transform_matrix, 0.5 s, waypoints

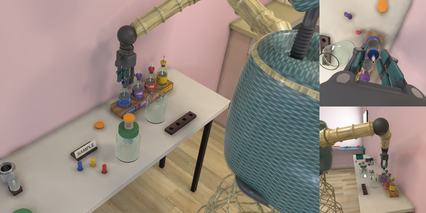R 751 -135 196, 0 1 -100, 98 -20 0, 37. Base. Camera -39 1032 1197, 35 -69 -63, -85 -51 8
matrix: 0.204 0.979 0.002 0.751 0.979 -0.204 0.011 -0.135 0.011 0.000 -1.000 0.196; gripper: 0.037
base: 0.000 0.000 0.000

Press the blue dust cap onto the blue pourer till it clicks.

matrix: 0.203 0.979 -0.004 0.743 0.979 -0.203 0.008 -0.087 0.007 -0.005 -1.000 0.251
